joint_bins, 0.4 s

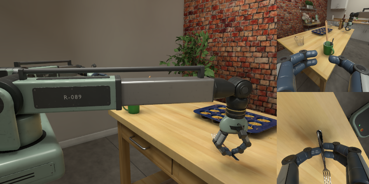R joints 24 89 254 3 -88 -169, 676 -428 43, 3 5 -100, -83 56 0, 4, tips 0 -12 129, 12 8 130, -12 9 131. L joints 51 87 219 72 -104 -9, 588 472 197, 55 -79 -29, -82 -57 -2, 26, tips 0 22 129, 12 -21 131, -12 -21 131. Torso joints 691. Camera 82 -785 421, 51 83 -23, 85 -53 -2

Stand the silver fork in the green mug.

128 130 128 128 126 128 0 128 128 128 128 128 128 128 128 128 128 128 128 128 128 128 53 128 128 128 128 128 128 128 128 128 128
